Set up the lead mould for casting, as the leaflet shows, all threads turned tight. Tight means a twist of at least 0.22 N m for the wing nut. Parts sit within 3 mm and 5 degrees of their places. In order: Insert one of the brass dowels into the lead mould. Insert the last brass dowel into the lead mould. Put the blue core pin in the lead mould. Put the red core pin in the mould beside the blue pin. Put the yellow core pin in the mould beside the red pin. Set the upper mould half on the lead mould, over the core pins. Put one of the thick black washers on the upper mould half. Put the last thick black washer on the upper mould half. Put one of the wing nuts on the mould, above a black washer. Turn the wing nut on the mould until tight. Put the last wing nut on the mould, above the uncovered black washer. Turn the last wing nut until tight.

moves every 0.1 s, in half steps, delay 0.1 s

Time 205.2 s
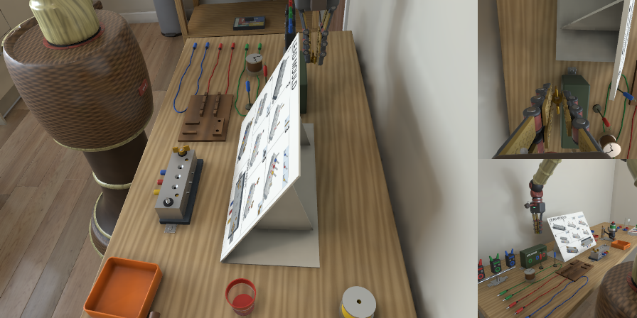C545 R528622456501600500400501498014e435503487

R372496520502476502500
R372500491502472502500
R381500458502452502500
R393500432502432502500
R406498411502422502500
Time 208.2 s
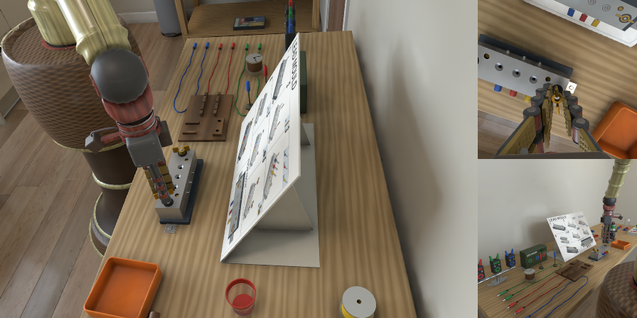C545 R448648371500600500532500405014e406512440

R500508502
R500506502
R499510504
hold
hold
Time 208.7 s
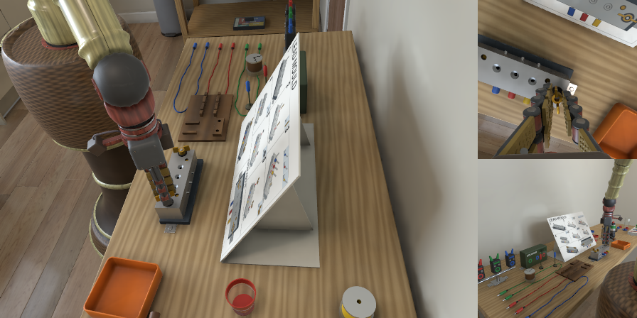C545 R449649371500600500532500405014e406513440

R499496504
R499484504
R497482504
hold
hold
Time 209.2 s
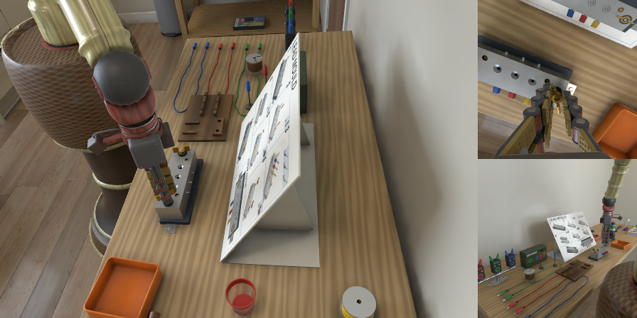C545 R449648372500600500532500405013e405512441

hold
hold
hold
R500496502
R501496504
hold
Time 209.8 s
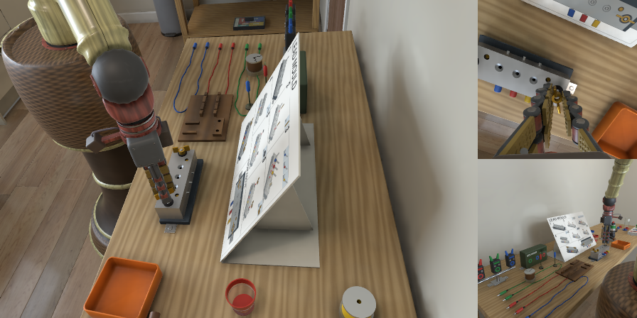C545 R449647372500600500532500405013e405512441

hold
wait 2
R497500504
R497504504
R497508504
R498506502
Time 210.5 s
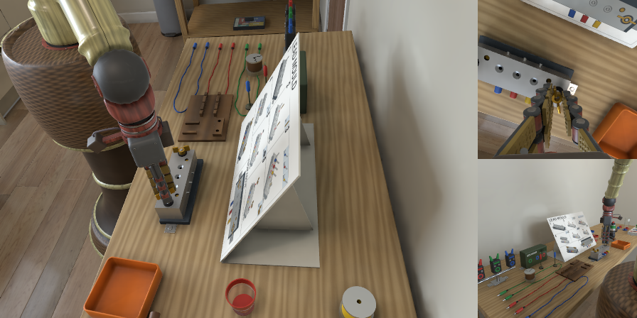C545 R449649372500600500532500405013e406512440

R497506504
R497506504
hold
R499500504
R497496504500500500500
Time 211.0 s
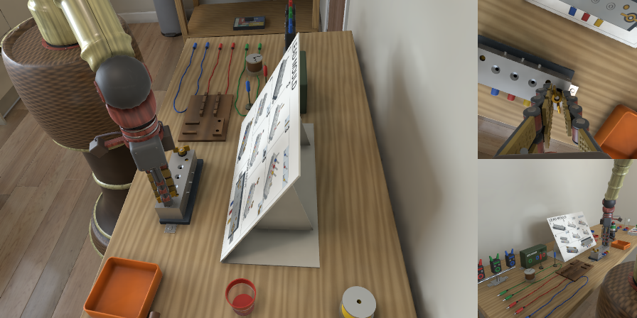C545 R449651372500600500532500405013e406513440

hold
hold
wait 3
R497496504500546500500
R497496504500594500500
R497496504500618500500
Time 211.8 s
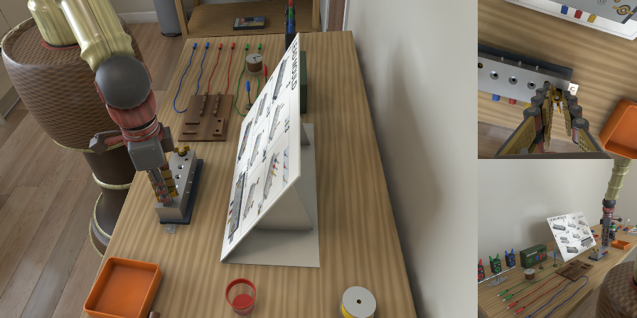C545 R449651372500600500512500401013e406513440

R497496504500620500500
R497496504500620500500
R498496502500622502500
R497496504500620502500
R497496504500620500500
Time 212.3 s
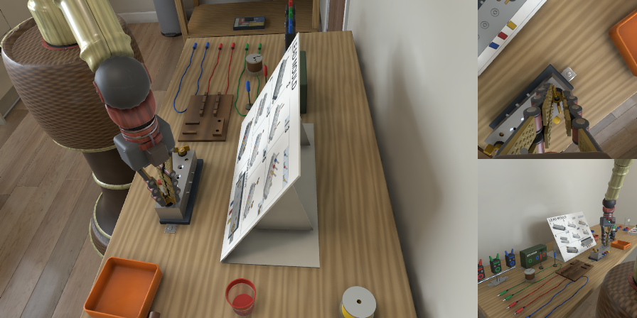C545 R448651372500600500420500440013e406513440

R497496504500620500500
R497498504500612500511
R497498504500574500500
hold
hold
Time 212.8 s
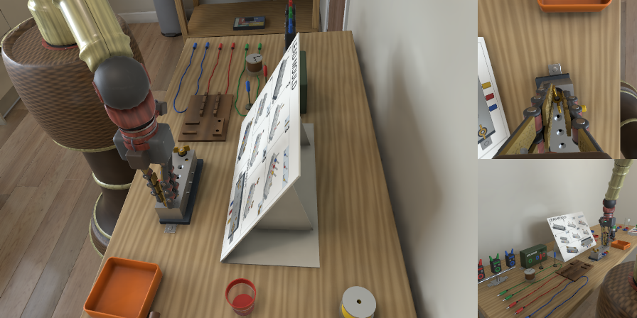C545 R448651372500600500402500520017e406513440

hold
hold
R500492500
R500474502
R504456501498500500476
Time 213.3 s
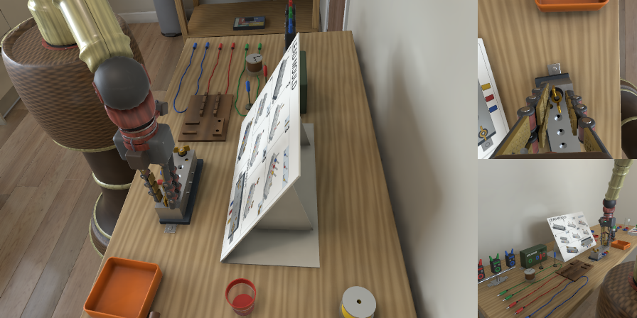C545 R448650372500600501402500520024e406512440

R519460493
R533480485
R528498488
hold
hold
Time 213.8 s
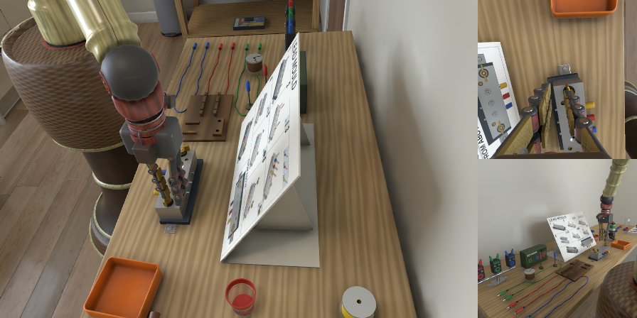C545 R454646370500600500402500520016e408513440

hold
R495494503500500500500
hold
hold
hold
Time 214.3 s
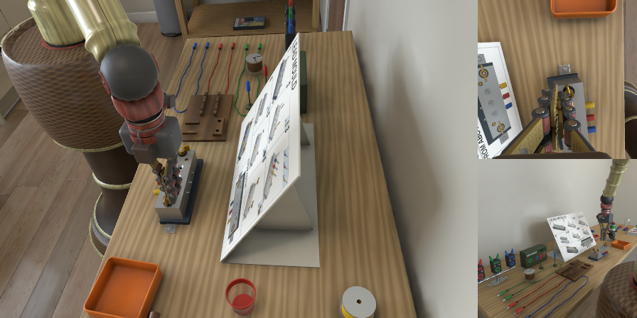C545 R453645370500600500402500520000e408513440

hold
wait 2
R500510502
R498522500
R491520491
R483506479
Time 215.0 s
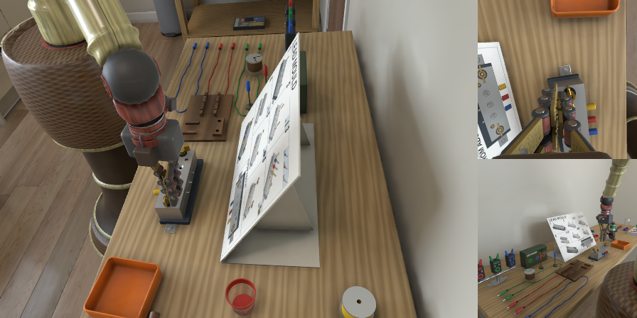C545 R453648370500600500402500520000e408514439

R461496476
R444496484
R443496506
R459496532
R485496560
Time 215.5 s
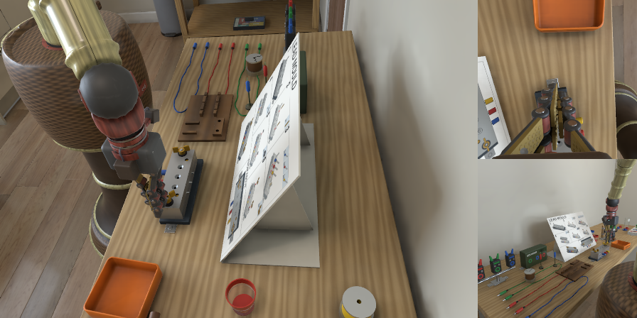C545 R443649366500600500402500520000e402513438

R507496576
R524496572
R531498553
R542498516
R551498483
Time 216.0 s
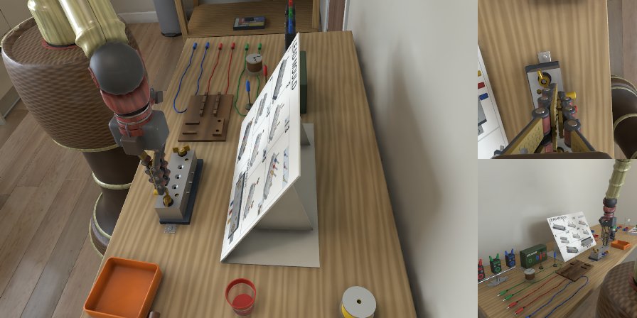C545 R446649380500600499402500520000e404508445

R545498454
R527498437
R493496436
R467494447
R444494466
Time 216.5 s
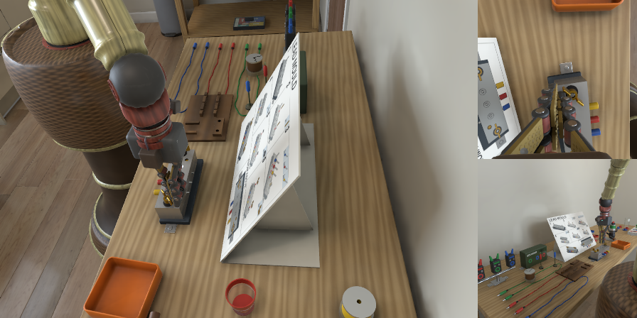C545 R454650370499600501402499520000e409515439

R435496486
R449498519
R473496547
R496498570
R511496578
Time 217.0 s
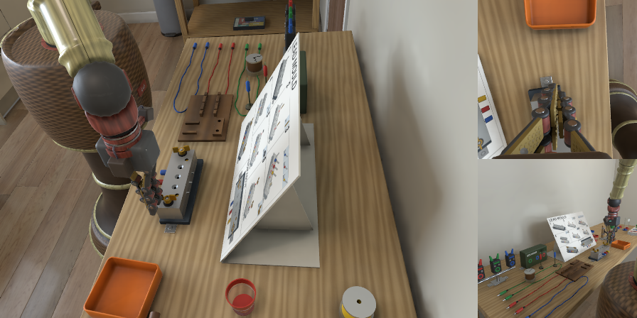C545 R442649370500600500402500520000e402511441

R527496565
R539496538
R546500501
R549500471
R538498447
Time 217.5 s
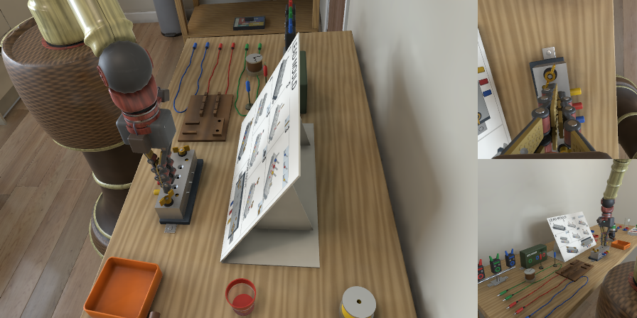C545 R450649379499600500402499520000e408511443

R515496438
R483494439
R459494451
R439494473
R436496499
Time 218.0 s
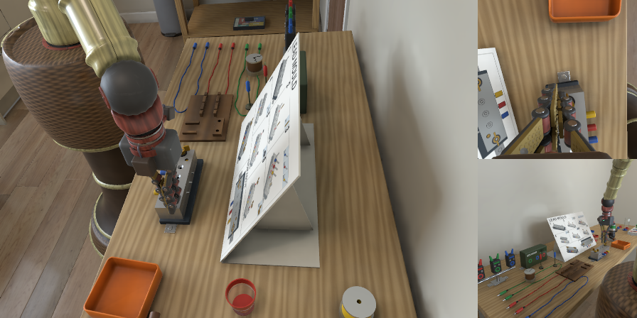C545 R449649365500600500402500520000e405516436

R457496530
R486496557
R505498576
R513498579
R530498557
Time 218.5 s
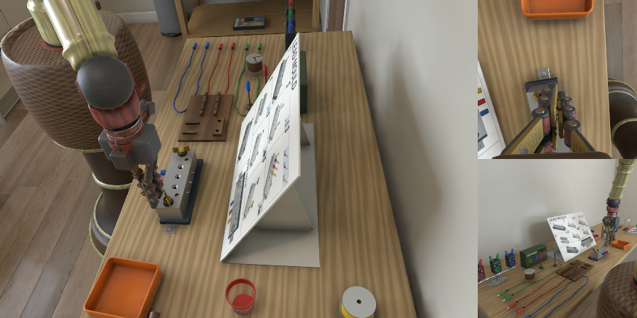C545 R443650375500600500402500520000e403509443

R545496525
R553498485
R548500461
R531498440
R503496436
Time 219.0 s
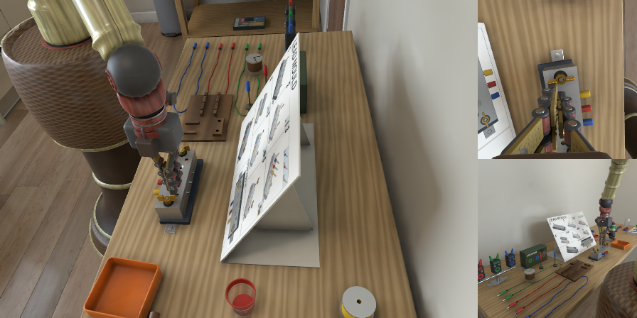C545 R454650375499600500402499520000e409514441

R470494443
R450494456
R436496483
R438498509
R464496541
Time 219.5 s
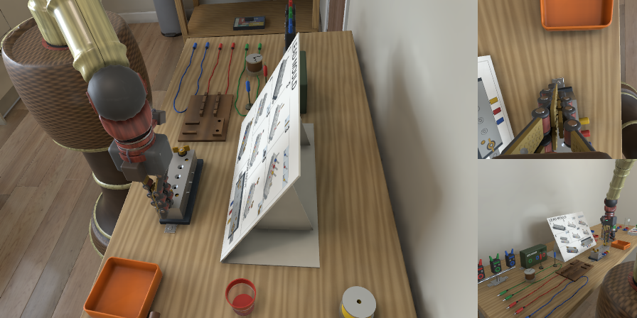C545 R447650364500600500402500520000e405516436

R492496566
R513496577
R519498576
R519496547
R515494518
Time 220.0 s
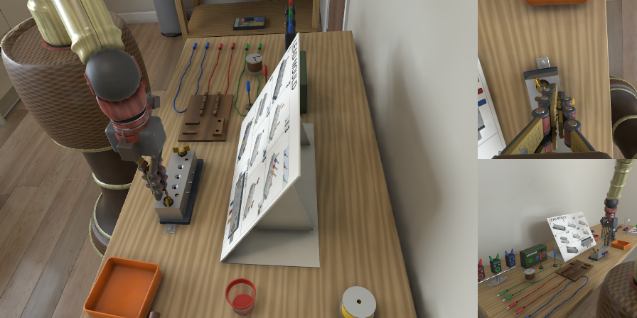C545 R445650380500600499402500520000e404508445

R510484501
R505472495500500498530
R507472469
R510484447500500500500
R509498455
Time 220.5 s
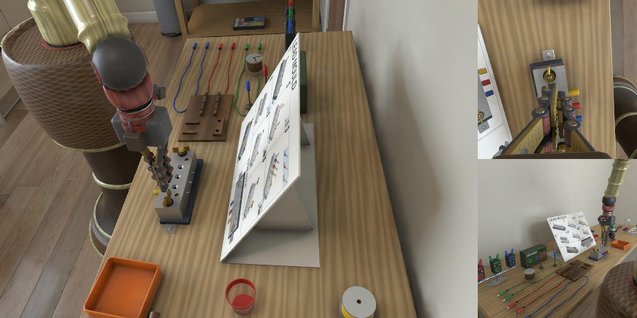C545 R447646376500600499402500520000e405509443

hold
hold
hold
hold
hold
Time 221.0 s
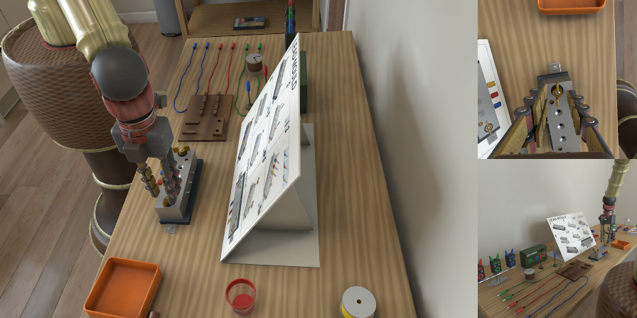C545 R448646372500600500402500520030e405511442

hold
hold
R498514502
R498530502500500500477
R497530504
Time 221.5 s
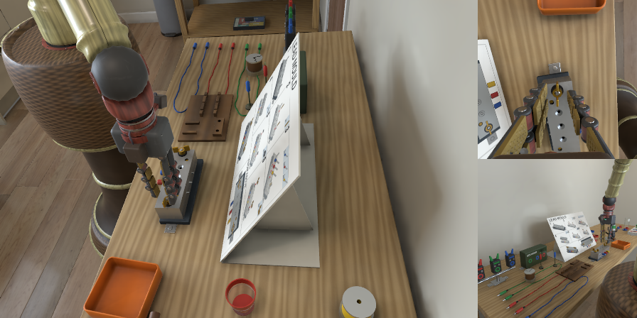C545 R449647372500600500402500520030e405511441

hold
hold
R497496504
hold
R498498502500506500500
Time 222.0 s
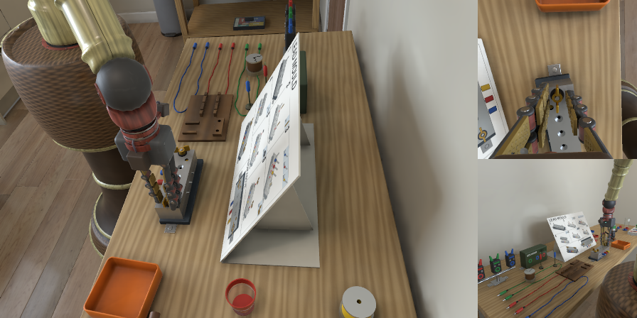C545 R448651372500600500402500520021e406514440

R498496502500528500500
R500496502500554500500
R500496502498568500500
R498496502498570500500
R498496502498560500500
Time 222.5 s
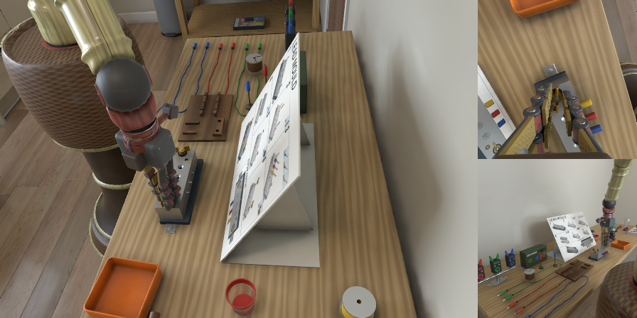C545 R448652372500600500416500554014e406514440

R498496502500550500500
R498496502500544500500
R498496502500542500500
R498496502500542500500
R498496502500542500500
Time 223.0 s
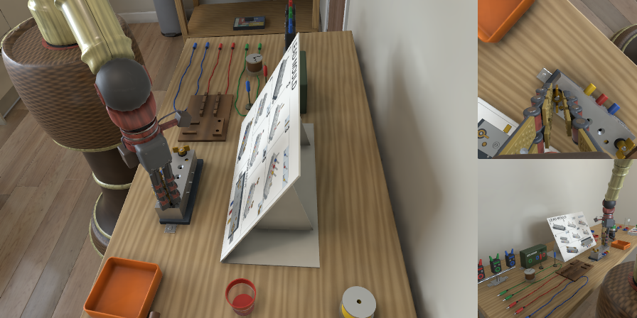C545 R449652372500600500446500584013e406514440

R498496502500544500500
R498496502500542502500
R498496502500532502500
R498496502498522500500
R498496502498516500500
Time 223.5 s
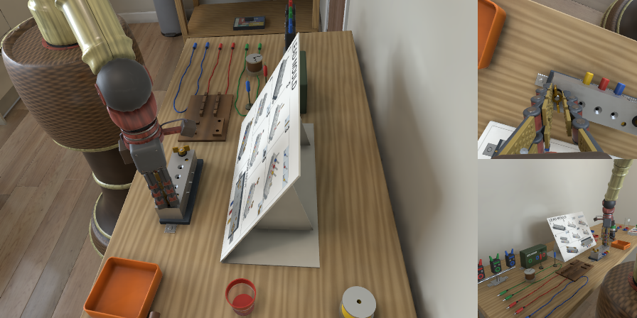C545 R449652372500600500473499596013e406514440

R498496502498516500500
R498496502500514500500
R498496502500516500500
R498496502500526500500
R498496502500536500500
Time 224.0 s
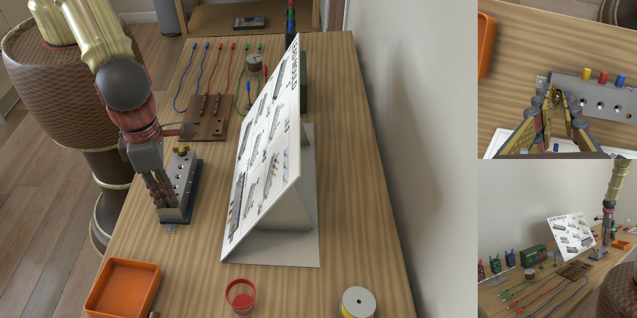C545 R449652372500600500488500599013e406514440

R498496502500532500500
R498496502500488500500
hold
hold
hold
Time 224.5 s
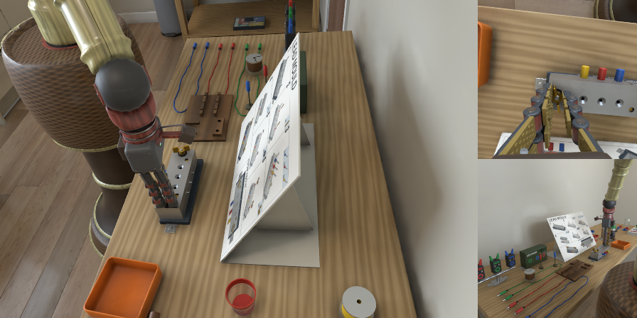C545 R449652372500600500493500600013e406514440

hold
R498496502500498500513
hold
hold
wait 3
R499496504
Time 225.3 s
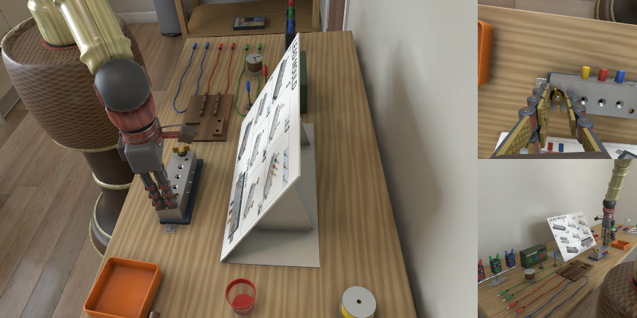C545 R448652372500600500492500600026e406514440

hold
hold
hold
R498472502498500500500
R497446504498500500534
R497412508
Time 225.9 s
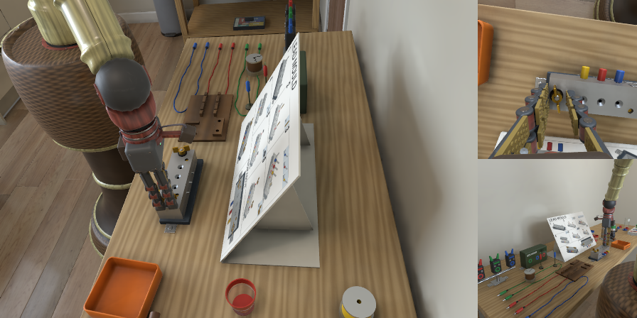C545 R448649372500600500492500600026e405511442

R492400515
R487402520
R482420524
R485442522
R490460515
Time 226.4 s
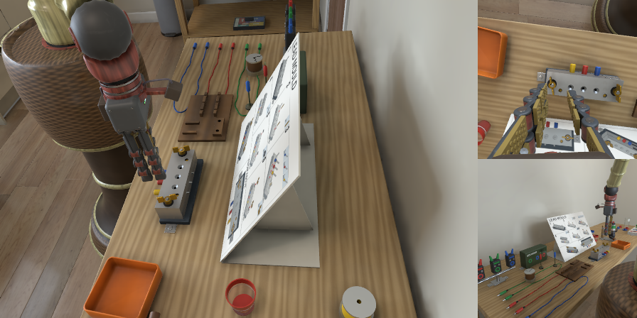C545 R446628376501600499492501600037e399498451

R495478509
hold
R497496504
hold
hold
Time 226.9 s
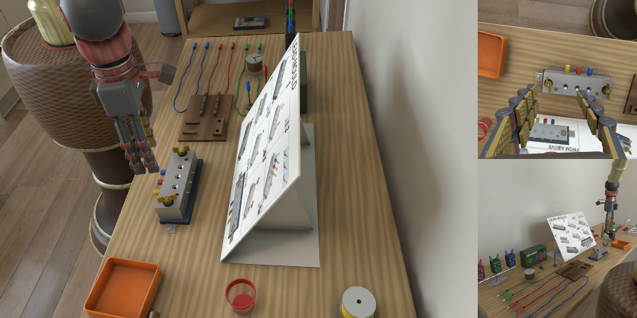C545 R445624377500600500492500600060e398497452

hold
hold
hold
hold
hold
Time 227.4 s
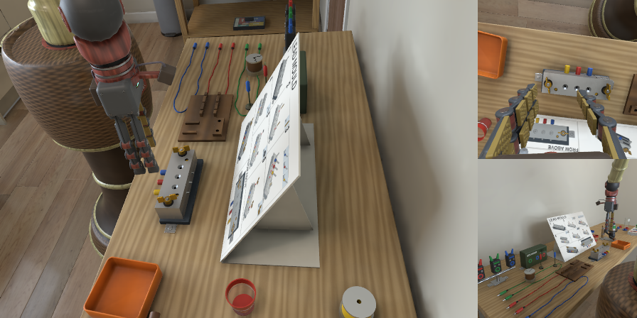C545 R445624377500600500492500600060e398497452

hold
hold
hold
hold
hold
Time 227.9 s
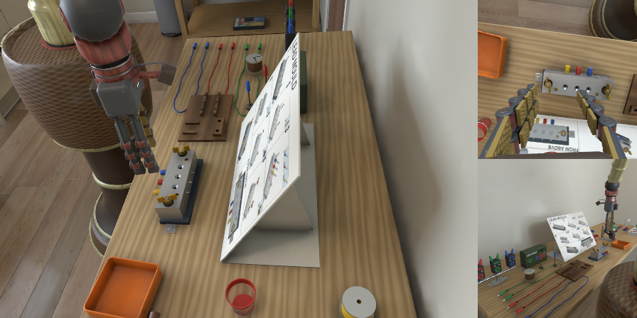C545 R445624377500600500492500600060e398497452

done
